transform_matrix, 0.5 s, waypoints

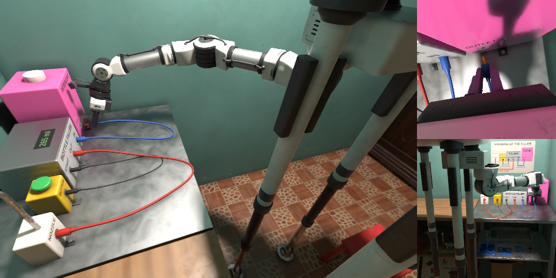R 581 671 56, -1 40 -92, 100 1 -1, 16. Base. Camera -179 468 550, 71 -26 -65, -31 -95 4
matrix: -0.009 1.000 -0.012 0.581 0.916 0.013 0.402 0.671 0.402 -0.007 -0.916 0.056; gripper: 0.016
base: 0.000 0.000 0.000

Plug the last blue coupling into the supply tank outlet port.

matrix: -0.010 1.000 -0.012 0.583 0.916 0.014 0.400 0.699 0.401 -0.007 -0.916 0.055; gripper: 0.000
base: 0.000 0.000 0.001
